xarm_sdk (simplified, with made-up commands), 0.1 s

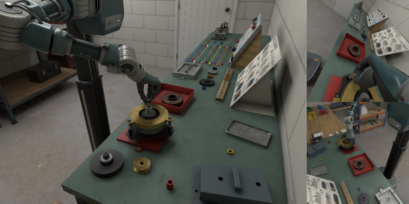R 380 -201 121, 0 0 -100, 31 95 0, 6, tips 14 36 124, 23 57 125, 6 56 125, -10 42 56, -22 42 51. Base. Camera 713 -849 534, -37 78 -51, 91 42 -2
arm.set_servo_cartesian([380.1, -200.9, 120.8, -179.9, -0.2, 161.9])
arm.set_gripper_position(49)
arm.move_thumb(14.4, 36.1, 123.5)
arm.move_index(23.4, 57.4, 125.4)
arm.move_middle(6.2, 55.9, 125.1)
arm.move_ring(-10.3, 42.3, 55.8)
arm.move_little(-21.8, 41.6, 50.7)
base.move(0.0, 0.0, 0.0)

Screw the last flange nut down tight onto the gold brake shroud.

arm.set_servo_cartesian([379.1, -200.1, 120.4, -179.9, -0.3, 144.9])
arm.set_gripper_position(0)
arm.move_thumb(15.8, 47.9, 119.6)
arm.move_index(21.8, 49.7, 122.7)
arm.move_middle(6.0, 50.2, 122.3)
arm.move_ring(-10.6, 42.6, 55.5)
arm.move_little(-21.4, 41.5, 50.6)
base.move(0.1, 0.1, 0.0)
